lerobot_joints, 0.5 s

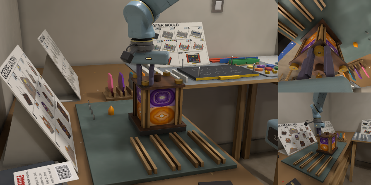R joints -1 38 -32 92 5 67 61, 571 -182 181, 0 0 -100, 88 -47 0, 23. Torso joints 529. Base. Camera 804 655 406, -25 -92 -29, -97 26 0
{"j1.pos": -1.4, "j2.pos": 37.9, "j3.pos": -32.4, "j4.pos": 92.1, "j5.pos": 4.7, "j6.pos": 66.9, "j7.pos": 61.4, "grip.pos": 31, "t1.pos": 528.8, "forward.pos": 0.0, "left.pos": 0.0, "turn_left.pos": 0.0}

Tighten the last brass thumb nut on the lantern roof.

{"j1.pos": -11.9, "j2.pos": 43.4, "j3.pos": -52.2, "j4.pos": 94.1, "j5.pos": 17.3, "j6.pos": 72.9, "j7.pos": 113.5, "grip.pos": 24, "t1.pos": 528.9, "forward.pos": 0.0, "left.pos": -0.1, "turn_left.pos": 0.0}
